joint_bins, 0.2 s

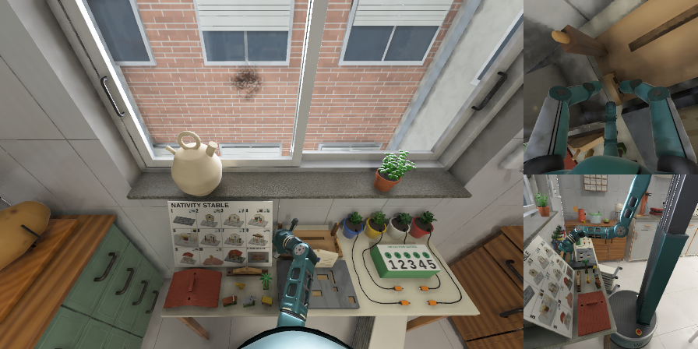R joints -5 9 81 54 -54 108, 522 145 59, 26 25 -93, -50 -79 -35, 32, tips 0 -24 152, 21 12 153, -21 12 152. Torso joints 723. Base. Head 25 43. Camera 105 35 884, 66 31 -68, 42 -91 0

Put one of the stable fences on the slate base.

128 128 128 128 128 128 53 128 130 128 126 127 128 129 127 128 128 128 128 128 128 128
